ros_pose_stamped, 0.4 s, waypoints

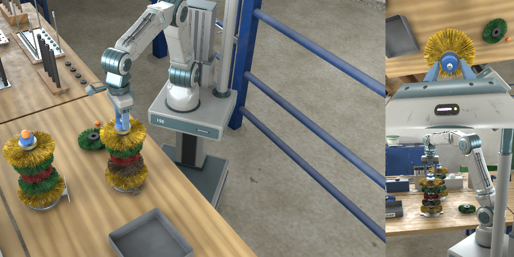R 563 -50 1095, -1 1 -100, -68 -73 0, 52. Base. Camera 1478 436 1944, -73 -20 -65, -30 95 5
pose: {position: {x: 0.5635, y: -0.0504, z: 1.0950}, orientation: {x: -0.931, y: 0.366, z: 0.004, w: 0.002}}
gripper: {position: 0.0517}
base: {forward: 0.0000, left: 0.0000, turn_left: 0.000}

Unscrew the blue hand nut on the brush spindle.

pose: {position: {x: 0.5632, y: -0.0496, z: 1.0958}, orientation: {x: -0.657, y: 0.754, z: 0.006, w: 0.000}}
gripper: {position: 0.0524}
base: {forward: -0.0003, left: 0.0000, turn_left: 0.000}
